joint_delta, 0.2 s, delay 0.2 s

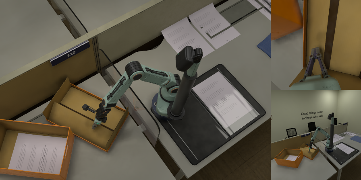R joints -25 38 9 116 5 6 -151, 357 220 88, 30 19 -94, 4 -98 -18, 0. Camera 92 703 1586, 6 -44 -90, -98 -18 3

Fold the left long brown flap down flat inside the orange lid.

R513585480528493392480500
